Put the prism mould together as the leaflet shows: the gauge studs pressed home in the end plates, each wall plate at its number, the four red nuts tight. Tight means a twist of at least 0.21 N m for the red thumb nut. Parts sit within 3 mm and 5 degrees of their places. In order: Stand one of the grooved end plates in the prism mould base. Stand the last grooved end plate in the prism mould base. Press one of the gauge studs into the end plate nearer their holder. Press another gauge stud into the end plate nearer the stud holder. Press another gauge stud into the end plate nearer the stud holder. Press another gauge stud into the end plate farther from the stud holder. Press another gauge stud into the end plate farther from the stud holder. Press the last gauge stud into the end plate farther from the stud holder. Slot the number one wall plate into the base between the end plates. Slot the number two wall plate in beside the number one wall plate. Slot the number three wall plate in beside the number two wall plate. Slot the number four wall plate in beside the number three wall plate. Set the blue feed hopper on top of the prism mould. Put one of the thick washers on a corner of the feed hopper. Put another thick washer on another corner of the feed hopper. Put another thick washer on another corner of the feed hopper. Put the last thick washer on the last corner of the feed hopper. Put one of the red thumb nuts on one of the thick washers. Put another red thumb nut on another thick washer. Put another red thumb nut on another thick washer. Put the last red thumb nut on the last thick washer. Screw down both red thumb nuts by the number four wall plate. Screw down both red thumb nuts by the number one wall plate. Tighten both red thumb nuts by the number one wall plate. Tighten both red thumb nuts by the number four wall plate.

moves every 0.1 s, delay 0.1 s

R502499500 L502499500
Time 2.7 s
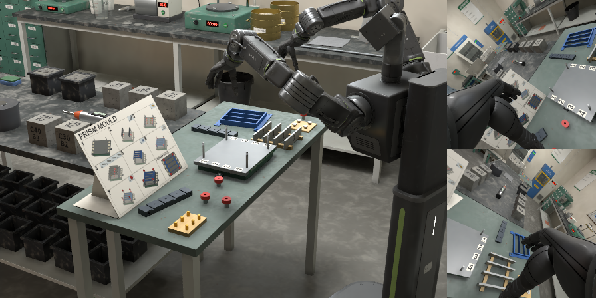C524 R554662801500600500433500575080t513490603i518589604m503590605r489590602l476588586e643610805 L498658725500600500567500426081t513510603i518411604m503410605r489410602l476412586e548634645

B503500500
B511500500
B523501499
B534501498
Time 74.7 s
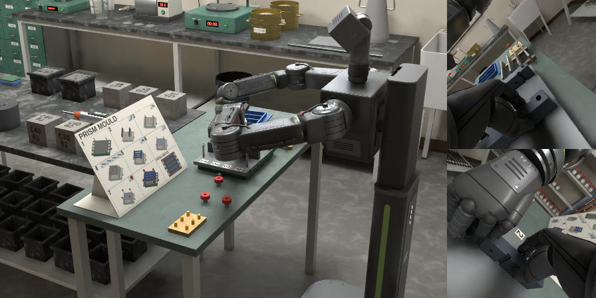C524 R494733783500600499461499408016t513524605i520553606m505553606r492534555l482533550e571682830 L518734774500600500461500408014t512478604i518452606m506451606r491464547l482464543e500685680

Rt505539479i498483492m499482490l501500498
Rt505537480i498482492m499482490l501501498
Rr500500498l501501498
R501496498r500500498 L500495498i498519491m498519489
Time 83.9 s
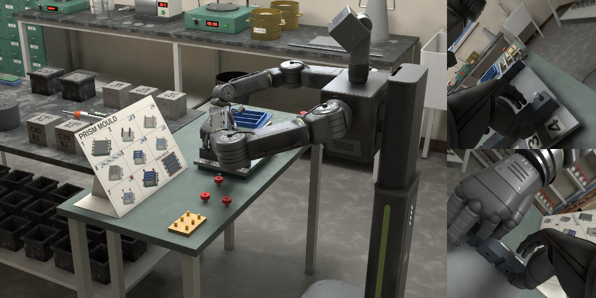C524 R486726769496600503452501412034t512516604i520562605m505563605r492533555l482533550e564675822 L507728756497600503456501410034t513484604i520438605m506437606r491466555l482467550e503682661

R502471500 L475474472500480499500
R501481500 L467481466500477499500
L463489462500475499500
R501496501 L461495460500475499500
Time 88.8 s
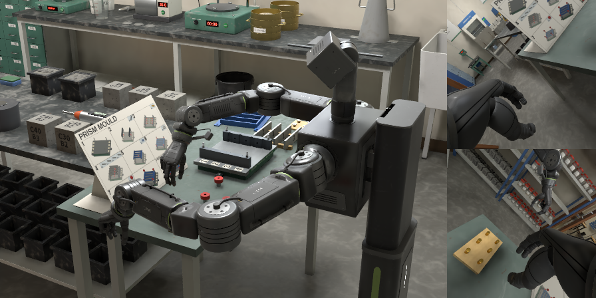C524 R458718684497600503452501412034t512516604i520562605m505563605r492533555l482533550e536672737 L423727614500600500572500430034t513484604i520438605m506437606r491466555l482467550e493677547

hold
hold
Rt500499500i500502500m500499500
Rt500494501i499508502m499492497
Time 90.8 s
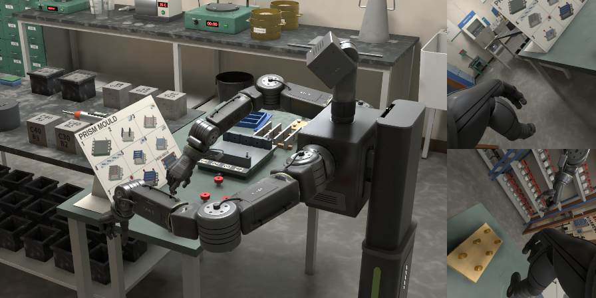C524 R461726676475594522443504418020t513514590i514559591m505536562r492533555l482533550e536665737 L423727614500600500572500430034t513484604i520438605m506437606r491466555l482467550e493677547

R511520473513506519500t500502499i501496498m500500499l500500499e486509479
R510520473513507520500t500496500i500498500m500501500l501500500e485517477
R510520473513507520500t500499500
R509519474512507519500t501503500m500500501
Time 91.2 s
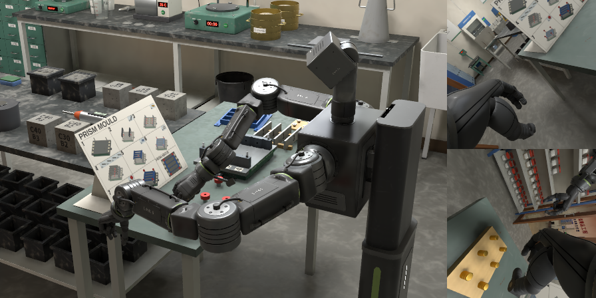C524 R464733666457581540435504424016t514517591i514556591m505537562r492533555l482533550e531668728 L423727615500600500572500430034t513484604i520438605m506437606r491466555l482467550e493677547

R508519477510506517500e488536474
R507517482508504513500t500503499i500496499e493538481
R505514488505503509500t501510496i502489495m500500498r500501498l500500498e497534487
R503510494t500502499i500498499m500500499r500501500l499500500e499523492
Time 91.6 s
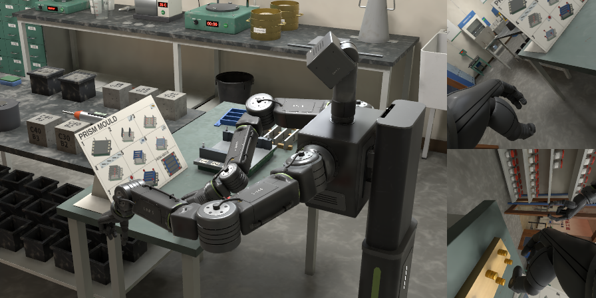C524 R466739660448569550431500428008t514524589i515552590m505536562r492534555l483533550e528680721 L423727614500600500572500430034t513484604i520438605m506437606r491466555l482467550e493677547

Rt500499501i499504501r500500501l500500501
R502502500501500501500m500500501l500500501
hold
Ri500501501
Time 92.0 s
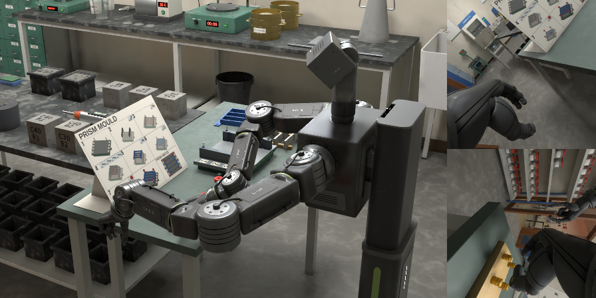C524 R466740659447567552430500428010t514523590i514556591m505536562r492534556l482533550e528682720 L423727614500600500572500430034t513484604i520438605m506437606r491466555l482467550e493677547

hold
R501500500
R501506500e502513500
R501512500e504523500
R501514500e505526500
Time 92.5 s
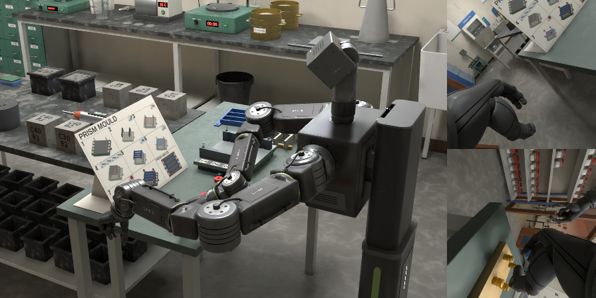C524 R466742659447567552430500428010t514523590i515556592m505536562r492534556l482533550e528686720 L423727614500600500572500430034t513484604i520438605m506437606r491466555l482467550e493677547

R501513500t500502500i500497500e505523500
R501509500t500505500i500495500e505519501
R501505500i500495500e504515500
Ri501495500
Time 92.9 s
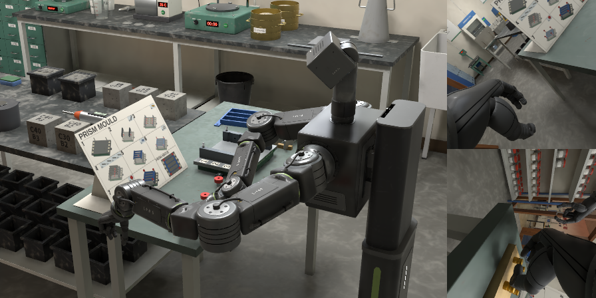C524 R466746659447567552430500428005t514527590i515552592m505536562r492534556l482533550e530692721 L423727614500600500572500430034t513484604i520438605m506437606r491466555l482467550e493677547

Ri501495500
Rt500501500i501495500
Rt500502500i500495499
Rt500499499i500498498
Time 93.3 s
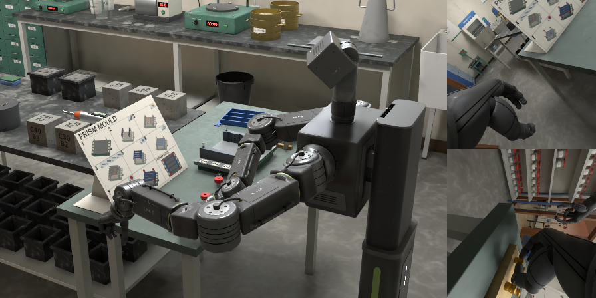C524 R466746659447567552430500428001t514528591i516547592m505536562r492534556l482533550e530693721 L423727614500600500572500430034t513484604i520438605m506437606r491466555l482467550e493677547

Rt501503498i501496497m500500498r500500498l500500499
Rt501506496i501494496m500500497l501500498
Rr500500497
Rt501509496i501492496m500500497l501500498
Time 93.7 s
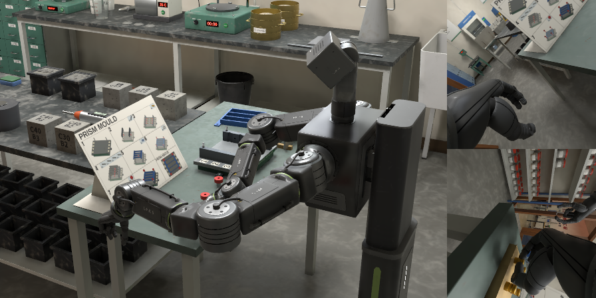C524 R466746659447567552430500428000t515528589i516546591m505536560r492534554l482533549e530693721 L423727614500600500572500430034t513484604i520438605m506437606r491466555l482467550e493677547

R502496501t501509496i502492495r500500498l500500498
R502491501t501511495i502490494m500500497r500500498l500500498
R502483502499501500500i502489494r500500498l500500498
R502472505497502500500t501511495m500500497r500500498
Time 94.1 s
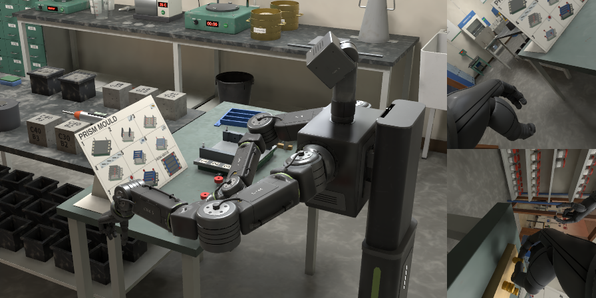C524 R466745659447567552430500428000t515529590i517546592m505536557r492534551l482533546e530693721 L423727614500600500572500430034t513484604i520438605m506437606r491466555l482467550e493677547

R503461510493505499500r500500498l500501498
R504454518489508498500
R505450526485510498500m500501498r500501498l500501498e511479530
R507454535482512497500
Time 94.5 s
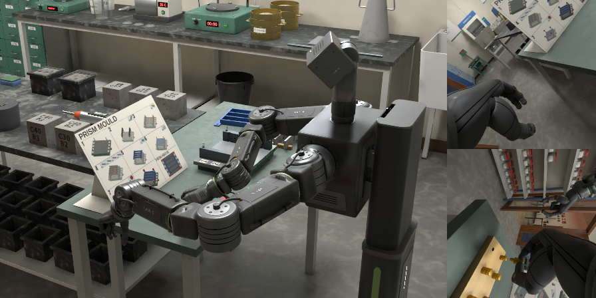C524 R467730664452573548425494434000t514529590i516546592m505537554r492534549l482534544e532687728 L423727614500600500572500430034t513484604i520438605m506437606r491466555l482467550e493677547

R509462544480513497500
R511475552479514497500
R513486559478515497500r500501499l500501499
R514494563478515497500e545506546
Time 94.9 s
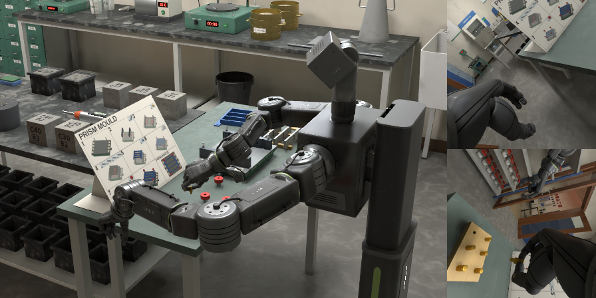C524 R470721677460584537417484447000t514529590i516546592m505537553r492534548l482534543e538684739 L423727614500600500572500430034t513484604i520438605m506437606r491466555l482467550e493677547

R514497564479514497500e549505544
R514498565479514497500e552505540
R514499565479514497500e553504535
R515499566479514497500e554501531
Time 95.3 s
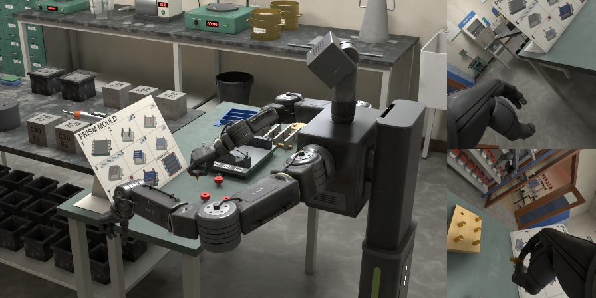C524 R475720700469593519408475469000t514529590i516546592m505537553r492535547l482535542e559687757 L423727615500600500572500430034t513484604i520438605m506437606r491466555l482467550e493677547

R515499566479514497500e554499527
R515499566479514497500e552499522
R514499566479514497500e549496518
R515499566479515497500e546496514
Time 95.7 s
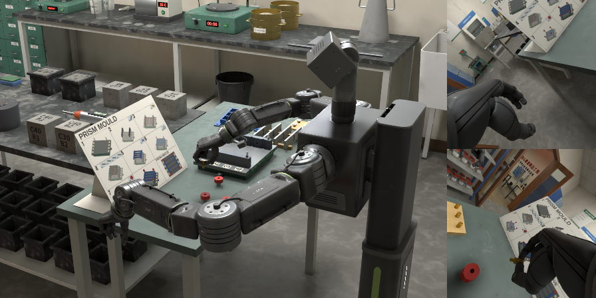C524 R479721721474596500404474490000t514529590i516546592m505537553r492535547l482535542e576686765 L423727615500600500572500430034t513484604i520438605m506437606r491466555l482467550e493677547

R515499566479515497500e542493511
R515499566479515497500
R515499566479514498500
R515499565479514498500
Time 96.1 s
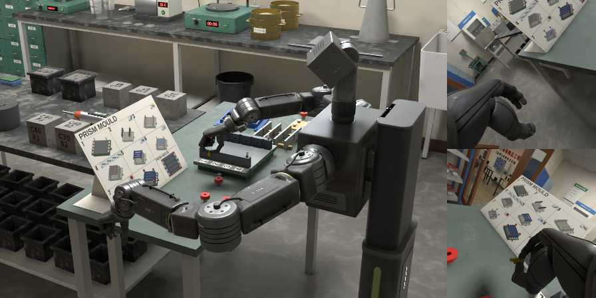C524 R484721742476595481403478512000t514529590i516546592m505537553r492535547l482535542e590684769 L423727615500600500572500430034t513484604i520438605m506437606r491466555l482467550e493677547

R515500565479514498500
R515503564479514497500
R514508561479514497500
R513517556479514497500
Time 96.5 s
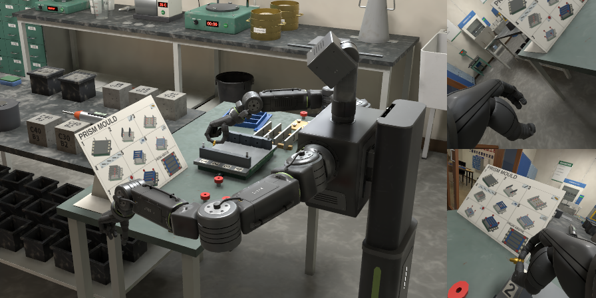C524 R488721761474590464406485530000t514529590i516546592m505537553r492535547l482535542e596684769 L423727615500600500572500430034t513484604i520438605m506437606r491466555l482467550e493677547

R511528548480514498500
R509536537483512498500
R505538524487510498500
R502533511491506499500
